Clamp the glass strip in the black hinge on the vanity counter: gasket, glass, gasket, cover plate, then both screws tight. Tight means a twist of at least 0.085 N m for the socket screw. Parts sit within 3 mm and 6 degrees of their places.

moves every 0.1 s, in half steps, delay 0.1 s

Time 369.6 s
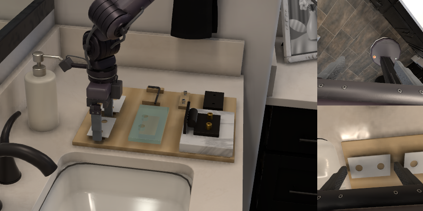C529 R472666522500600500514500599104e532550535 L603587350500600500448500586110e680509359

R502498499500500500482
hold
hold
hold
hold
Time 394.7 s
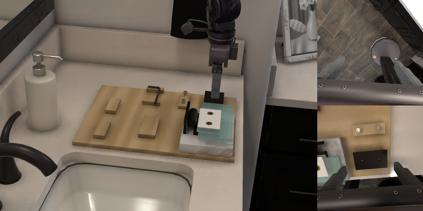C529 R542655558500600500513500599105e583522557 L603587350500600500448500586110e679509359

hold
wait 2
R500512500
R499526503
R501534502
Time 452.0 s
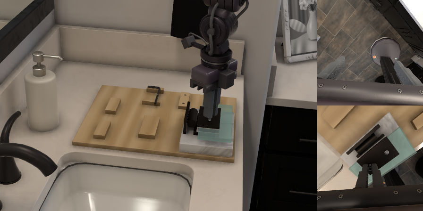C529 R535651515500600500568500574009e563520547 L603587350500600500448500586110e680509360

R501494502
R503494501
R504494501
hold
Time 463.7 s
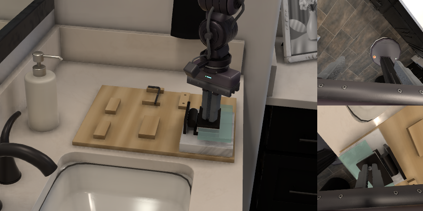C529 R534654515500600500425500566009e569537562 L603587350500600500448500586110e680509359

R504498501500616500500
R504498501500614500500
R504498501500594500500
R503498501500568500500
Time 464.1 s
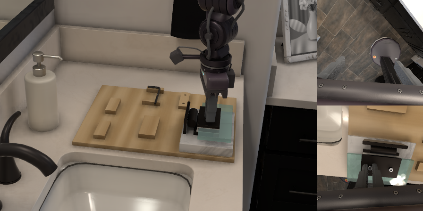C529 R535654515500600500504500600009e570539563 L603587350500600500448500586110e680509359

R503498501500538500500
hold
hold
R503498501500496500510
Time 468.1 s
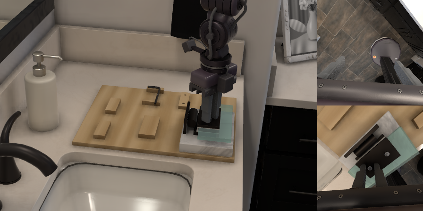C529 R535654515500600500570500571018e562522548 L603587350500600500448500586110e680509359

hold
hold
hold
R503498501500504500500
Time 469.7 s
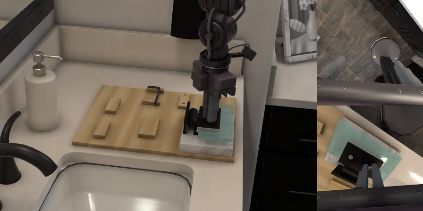C529 R534654515500600500538500408008e566530556 L603587350500600500448500586110e680509360

R504500501500616500500
R504500501500616500500
R504500501500616500500
R504500501500616500500
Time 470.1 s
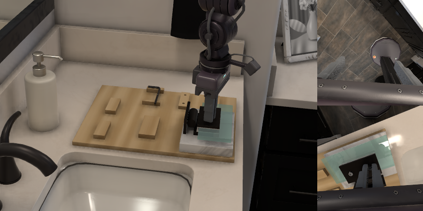C529 R534654515500600500452500413008e567532558 L603587350500600500448500586110e680509359

R504500501500616500500
R504500501500616500500
R504500501500616500500
R504500501500616500500
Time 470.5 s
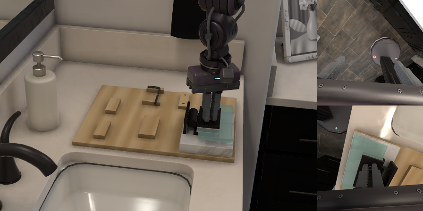C529 R534654515500600500401500483008e568535560 L603587350500600500448500586110e680509359

R504500501500618500500
R504500501498616501500
R504500499498616501500
R504500501499616498500
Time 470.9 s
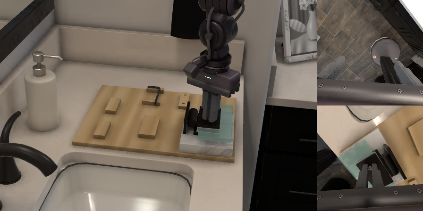C529 R535654515500600500425500566008e569537562 L603587350500600500448500586110e680509360

R504500501499616498500
R504500501500614500500
R504500501500596500500
R504500501500570500500
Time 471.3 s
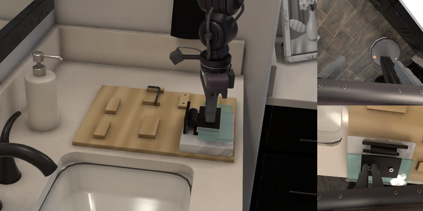C529 R535654515500600500505500600008e570539563 L603587350500600500448500586110e680509359

R504500501500538500500
hold
hold
R503498501500500500500
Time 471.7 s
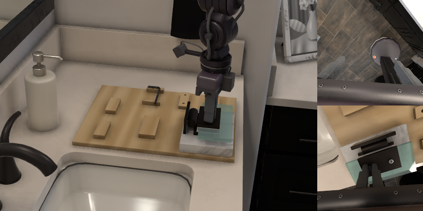C529 R535654515500600500537500593008e570540563 L603587350500600500448500586110e680509360

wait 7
R503498501500500500510
R503498501500498500500
R503500501500490500500
R503500501500474500500
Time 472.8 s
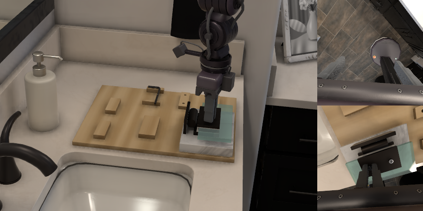C529 R535654515500600500537500593010e570540563 L603587350500600500448500586110e680509359

R502498499500454500500
R501498497500422500500
R504500499500396500500
R504498499500388500500
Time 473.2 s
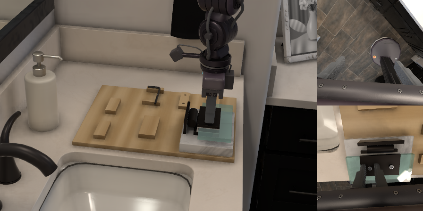C529 R535654515500600500500500600018e570539563 L603587350500600500449500586110e680509359

R502498499500384500500
R503498501500384500500
R503498501500384500500
R502498499500384500500
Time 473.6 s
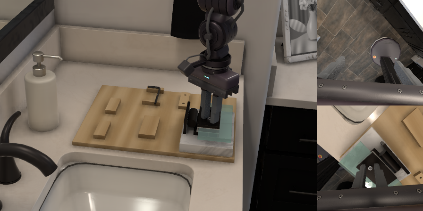C529 R535654515500600500423500563018e569537561 L603587350500600500448500586110e680509359

R502500499500384500500
R503500501500384500500
R503498501498382501500
R502498499498382501500
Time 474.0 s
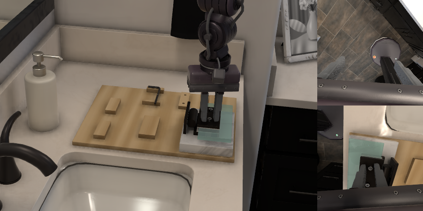C529 R535654516501600500402501479018e567534559 L603587350500600500448500586110e680509359

R504498499501384502500
R504498499501384502500
R503498501500384500500
R503500501500384500500
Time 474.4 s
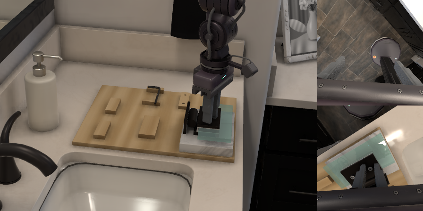C529 R535654515500600500456500410018e566531557 L603587350500600500448500586110e680509359

R503500501500384500500
R502498499500384500500
R502498499500384500500
R503498501500384500500
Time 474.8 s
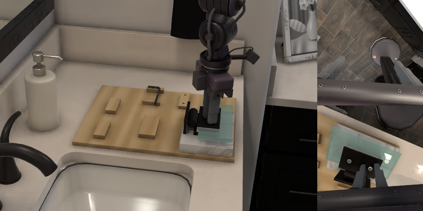C529 R535654515500600500543500410018e565529555 L603587350500600500448500586110e680509359

R503498501500386500500
R502498499500384500500
R502500499498382501500
R503500501500384500500
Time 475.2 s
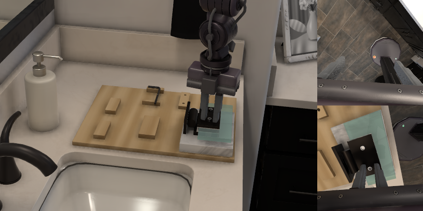C529 R535654515500600501597500476018e563525552 L603587350500600500448500586110e680509359

R503498501500388500500
R502498499500402500500
R504498499500424500500
R504498501500458500500
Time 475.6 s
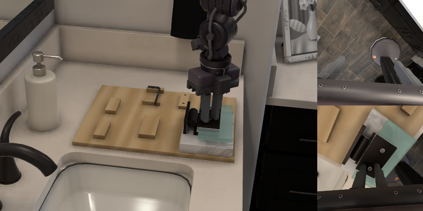C529 R535654515500600500583500556018e561522548 L603587350500600500448500586110e680509359

R503498501500486500500
hold
hold
R502500499500500500482
hold
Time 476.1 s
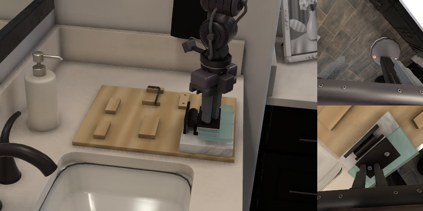C529 R535654515500600500570500571018e561521547 L603587350500600500448500586110e680509359

hold
hold
hold
R503498501
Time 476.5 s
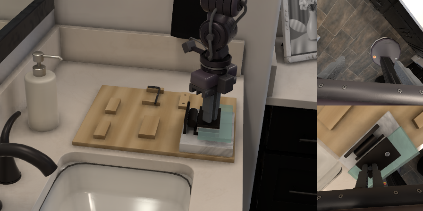C529 R535654515500600500570500571009e561522547 L603587350500600500448500586110e680509359

R503498501500516500500
R503498501500542500500
R503498501500570500500
R503498501500596500500
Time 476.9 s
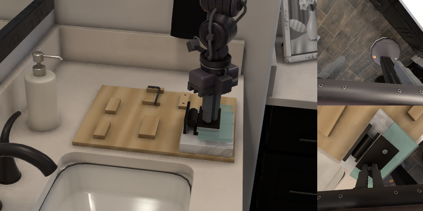C529 R535654515500600500584500554009e561522548 L603587350500600500448500586110e680509359

R503498501500610500500
R503498501500614500500
R503498501500616500500
R503498501500618500500
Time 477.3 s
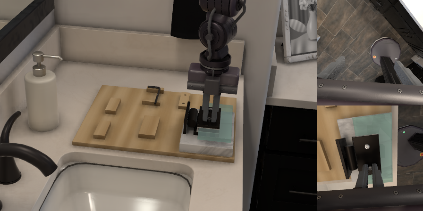C529 R534654515500600500596500473009e563525552 L603587350500600500448500586110e680509360

R504498501500616500500
R504498501500616500500
R504498501500616500500
R504498501500616500500
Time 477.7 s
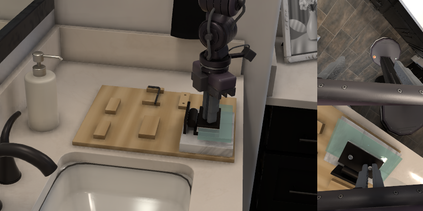C529 R534654515500600500539500408009e565529555 L603587350500600500448500586110e680509360

R504498501500616500500
R504498501500616500500
R504498501499616498500
R504498501499616498500
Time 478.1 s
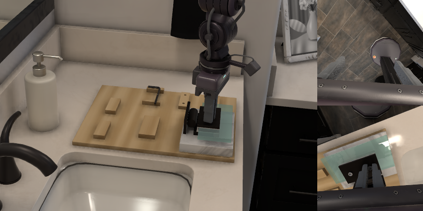C529 R534654515500600500452500412009e566532558 L603587350500600500448500586110e680509360

R504498501500616500500
R504498499500618500500
R504498499500618500500
R504498499500616500500
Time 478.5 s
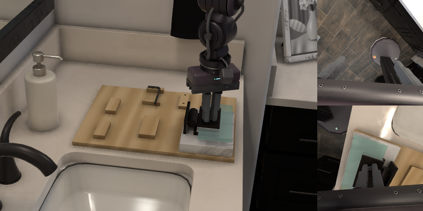C529 R534654515500600500401500483009e568534560 L603587350500600500448500586110e680509360

R504498499500616500500
R504500499500616500500
R504500499500616500500
R504500499500616500500
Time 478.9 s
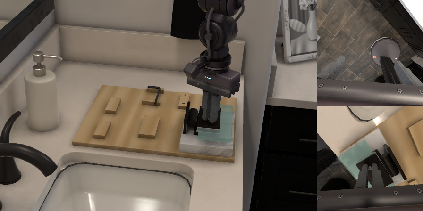C529 R535654515500600500425500566009e569537561 L603587350500600500449500586110e680509359

R502500499500616500500
R502500499500616500500
R502500499500604500500
R502500499500582500500
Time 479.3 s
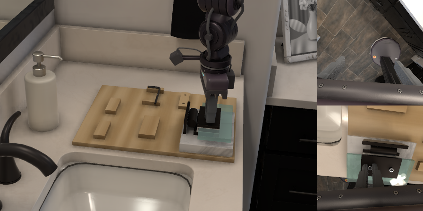C529 R535654515500600500504500600009e569539562 L603587350500600500448500586110e680509359

R503498501500554500500
R503498501500524500500
hold
hold
